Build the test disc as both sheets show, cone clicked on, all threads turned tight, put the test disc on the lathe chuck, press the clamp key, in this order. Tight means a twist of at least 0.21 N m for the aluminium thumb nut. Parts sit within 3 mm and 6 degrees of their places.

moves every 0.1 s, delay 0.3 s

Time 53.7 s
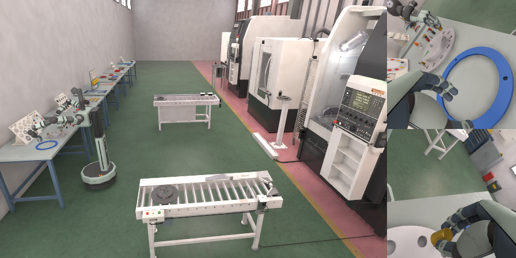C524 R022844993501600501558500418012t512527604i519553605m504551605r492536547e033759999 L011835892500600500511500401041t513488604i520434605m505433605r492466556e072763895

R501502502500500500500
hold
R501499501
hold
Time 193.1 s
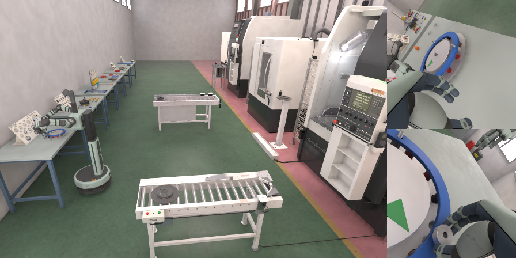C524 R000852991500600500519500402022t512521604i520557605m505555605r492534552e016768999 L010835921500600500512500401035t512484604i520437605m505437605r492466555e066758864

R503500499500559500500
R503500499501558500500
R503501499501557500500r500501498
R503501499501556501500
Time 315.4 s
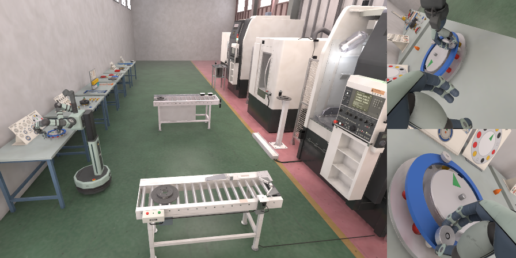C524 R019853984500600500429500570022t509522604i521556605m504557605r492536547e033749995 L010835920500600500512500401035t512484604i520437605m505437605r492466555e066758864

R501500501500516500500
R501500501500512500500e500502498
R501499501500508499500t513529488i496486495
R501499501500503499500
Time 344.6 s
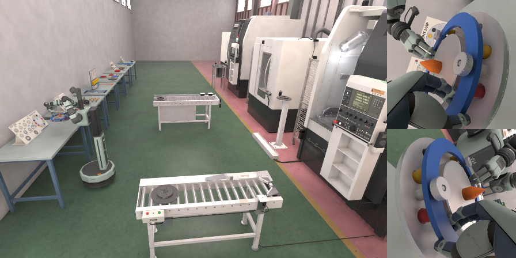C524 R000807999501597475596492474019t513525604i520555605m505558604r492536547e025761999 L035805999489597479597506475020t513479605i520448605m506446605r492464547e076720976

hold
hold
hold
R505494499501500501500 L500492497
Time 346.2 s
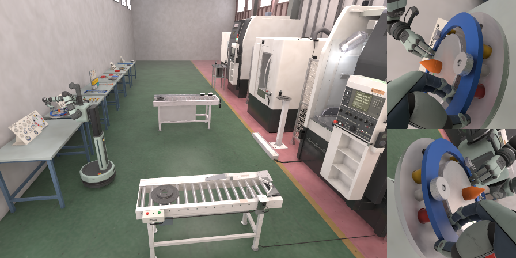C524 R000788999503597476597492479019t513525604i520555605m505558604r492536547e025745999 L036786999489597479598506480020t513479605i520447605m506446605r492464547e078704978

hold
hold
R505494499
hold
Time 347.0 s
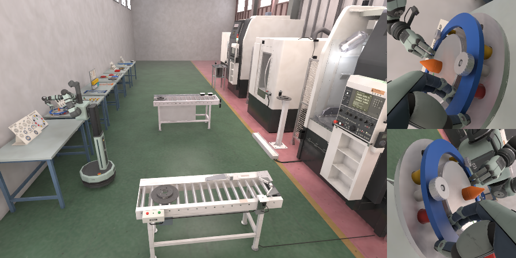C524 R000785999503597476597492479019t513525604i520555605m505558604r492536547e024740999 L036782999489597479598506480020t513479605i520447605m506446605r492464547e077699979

B505511515
B506513518
B507515522
B509518526
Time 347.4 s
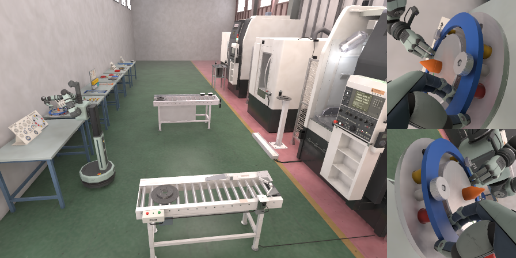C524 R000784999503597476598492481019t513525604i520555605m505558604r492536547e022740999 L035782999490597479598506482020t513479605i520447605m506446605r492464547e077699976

B510521529
B511524532
B511526535
B513528539
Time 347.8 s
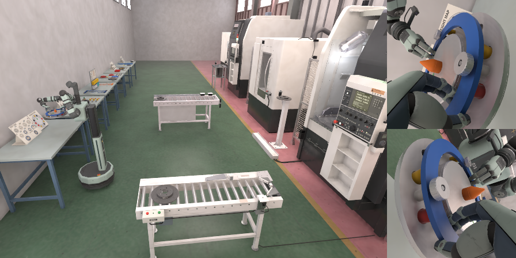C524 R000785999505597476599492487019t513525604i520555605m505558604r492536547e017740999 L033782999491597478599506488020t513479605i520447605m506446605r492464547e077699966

B514531542
B515533545
B515535548
B516538552
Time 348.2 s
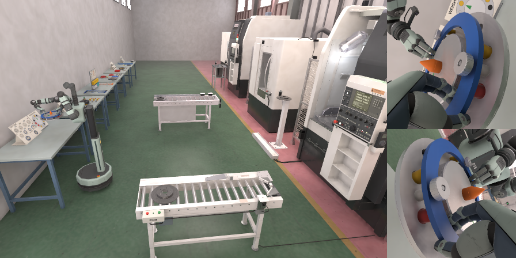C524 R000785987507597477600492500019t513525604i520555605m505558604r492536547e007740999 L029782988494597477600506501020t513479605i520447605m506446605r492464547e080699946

B517540555
B518542557
B519544560
B520546562
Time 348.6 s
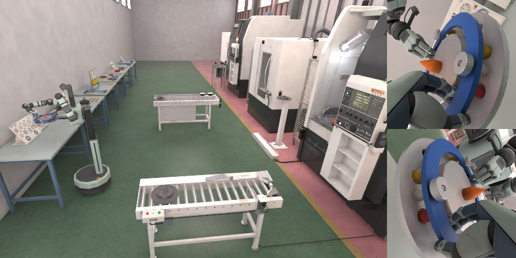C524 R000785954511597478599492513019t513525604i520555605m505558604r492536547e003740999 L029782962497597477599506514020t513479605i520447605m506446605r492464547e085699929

B520548565
B521550567
B521551570
B522553572
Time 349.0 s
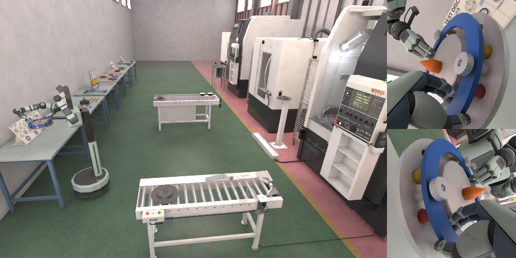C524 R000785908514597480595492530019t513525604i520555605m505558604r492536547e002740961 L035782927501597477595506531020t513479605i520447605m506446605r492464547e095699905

B522555574
B523556575
B523557577
B524558579
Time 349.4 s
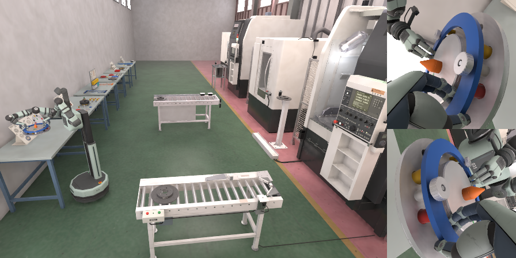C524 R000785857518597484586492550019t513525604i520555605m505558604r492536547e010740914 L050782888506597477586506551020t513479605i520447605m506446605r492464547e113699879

B524559581
B524561582
B525562583
B525562584
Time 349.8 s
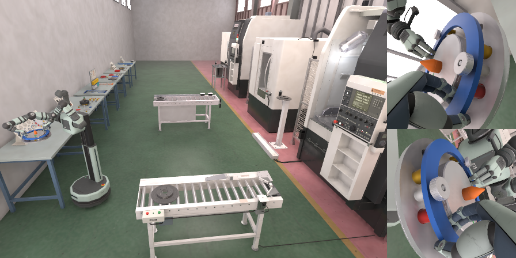C524 R034785808521597489572492569019t513525604i520555605m505558604r492536547e030740866 L075782849511597480572506569020t513479605i520447605m506446605r492464547e139699856

B525563585
B525564586
B526564586
B526564587
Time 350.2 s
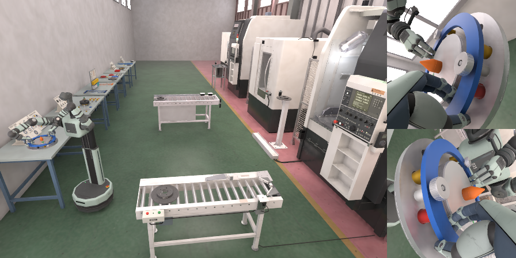C524 R083785765524597494553492585019t513525604i520555605m505558604r492536547e064740820 L112782815516597483552506585020t513479605i520447605m506446605r492464547e172699838

B525565587
B525565587
B526565587
B526564588
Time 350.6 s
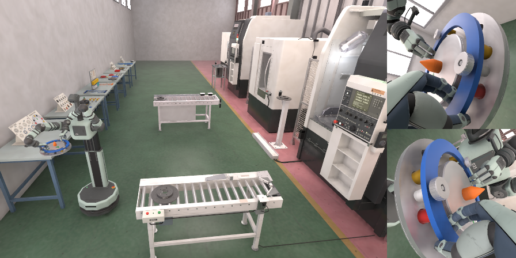C524 R143785735524597501528492596019t513525604i520555605m505558604r492536547e111739784 L158782791520597488528506596020t513479605i520447605m506446605r492464547e210699829

B525564587
B525564586
B525564585
B525563585
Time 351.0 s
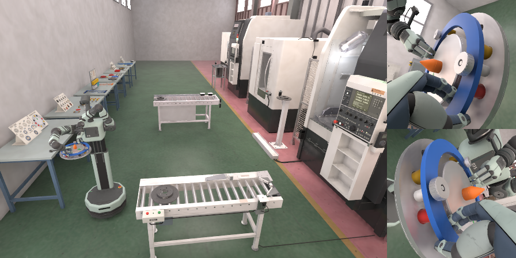C524 R210785722523597507502492600019t513525604i520555605m505558604r492536547e166739760 L210782780522597494501506600020t513479605i520447605m506446605r492464547e250699831

B525562584
B525561583
B525561582
B524560580
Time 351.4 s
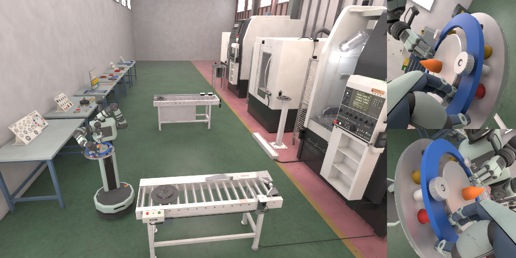C524 R277785727521597513476492597019t513525604i520555605m505558604r492536547e224739753 L261782783523597500475506597020t513479605i520447605m506446605r492464547e287699842

B523558579
B523557577
B523556576
B522554574
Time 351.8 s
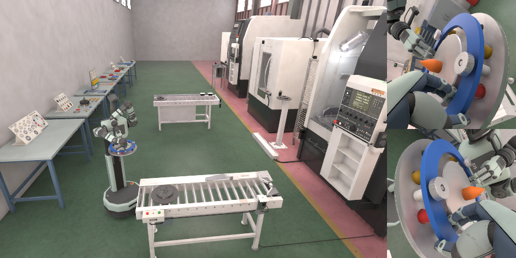C524 R337785748517597518453492588019t513525604i520555605m505558604r492536547e280739760 L308782798523597506452506587020t513479605i520447605m506446605r492464547e318699862

B522552571
B521551569
B521550567
B520548565
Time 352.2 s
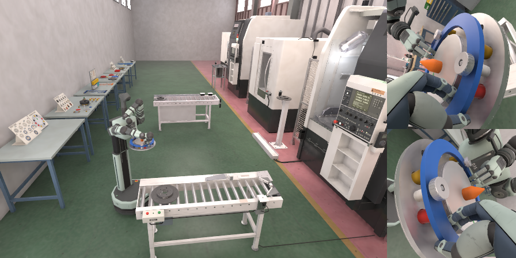C524 R387785780512597521434492574019t513525604i520555605m505558604r492536547e328739778 L347782823521597511433506574020t513479605i520447605m506446605r492464547e342699887

Lt499474490i499507497 B519545562
B518543559
B518542557
Lt500473489i498508497m498511495 B517540554
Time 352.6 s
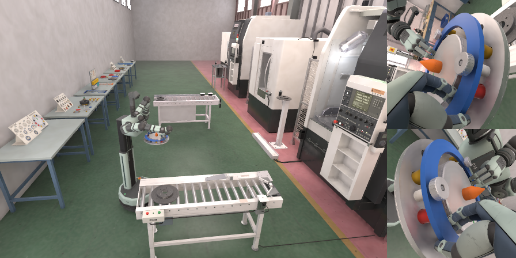C524 R424785818508597523420492559019t513525604i520555605m505558604r492536547e367740804 L376782851518597515419506558020t513479605i520447605m506446605r492464547e358699913

B516537551
Lt500472489i498509497m498513495 B516535548
Lt501471488i499510497m499513494 B515533545
Lt501470487m500514494 B514530541
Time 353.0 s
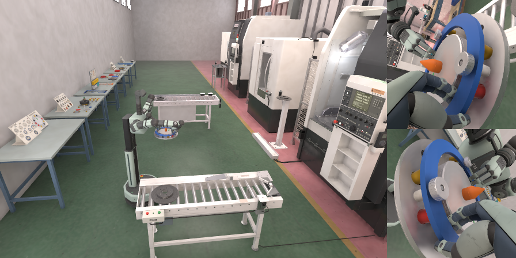C524 R448785855504597524411492544019t513525604i520555605m505558604r492536547e395740831 L395782880515597518410506543020t513479605i520447605m506446605r492464547e367699937

B512528538
Lt501471488 B511526535
B510523532
Ri499488496 Lt500472489i498509497m499513495 B510520529
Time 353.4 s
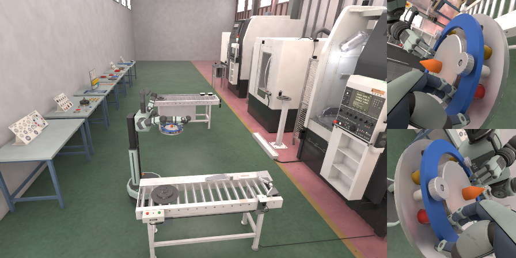C524 R463785888500597524405492531019t513525604i520555605m505558604r492536547e414740856 L407782904513597519405506531019t513478604i520447605m505445605r492464547e371699957

Lt500473489i498508497m499512495 B509518525
Lt500474490 B507515521
Lt500475490m499511495 B506513517
B505510514
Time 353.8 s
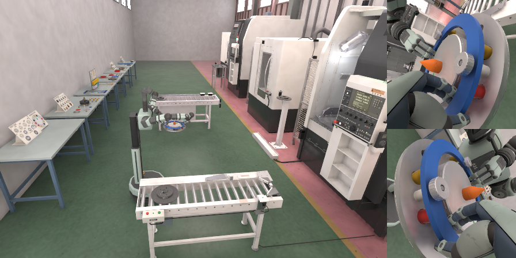C524 R470784912498597524403492522019t513525604i520555605m505558604r492536547e425740876 L413782923511597521402507521019t513478604i521447605m506446605r492464547e372699972

Lt500475491 B504508511
B502505507
Lt500473489m499512495 B501502503
hold
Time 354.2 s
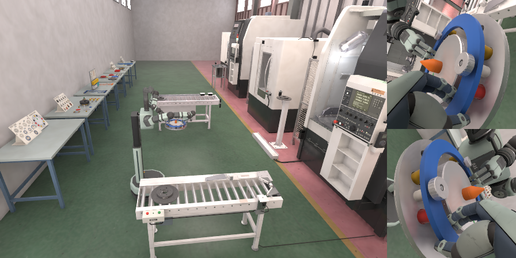C524 R474785926496597524402492516019t513525604i521555605m506558604r492536547e430740887 L416782934510597521401506515020t513479604i520447605m505446605r492464547e372699980

hold
hold
Lt501472489i499509497
hold
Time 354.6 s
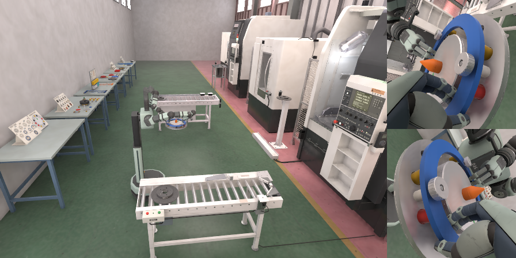C524 R474784929496597524401492515019t513525604i521555605m506558604r492536547e431740890 L416782936509597521401506514020t513479604i520447605m505446605r492464547e372699982

hold
Li498509497
hold
hold
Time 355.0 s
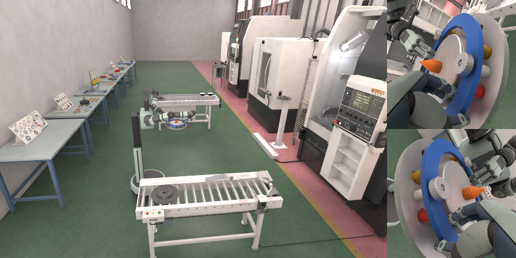C524 R474785928496597524401492515019t513525604i521555605m506558604r492536547e431740890 L416782936509597521401506514019t513478604i520447605m505446605r492464547e372699982

R496495500500500500500 L497494501500500500500
hold
hold
R497494501499502499500 L500494505500501499500t500474490
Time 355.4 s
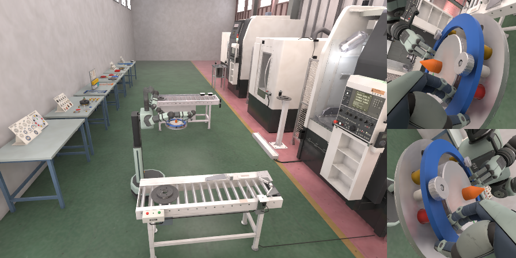C524 R474785928496597524401492515019t513525604i521555605m506558604r492536547e431740890 L416782936509597521401506514019t513478604i520447605m505446605r492464547e372699982

R499495502499503499500 L503495509499503499500
R502495503499505499500 L507495515499505500500
R505496504499508499500 L510495521500507500500
R507496505499510499500 L515496526499509500500
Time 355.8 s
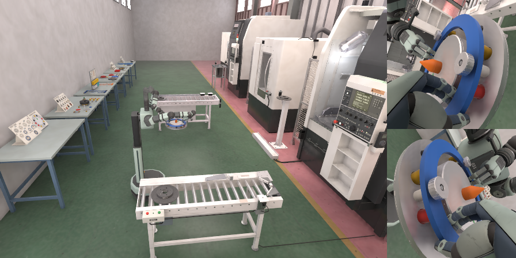C524 R475785929496597524402492516019t513526604i521555605m506558604r492536547e431740890 L416782936510597522401506516020t513478604i520447605m505445606r492464547e373699983

R508495506499512499500 L518496530499512500500
R509496507498514500500 L522496534499514499500
R510496508498516500500 L525496538499516499500
R509496509499517500500 L528497540499517500500
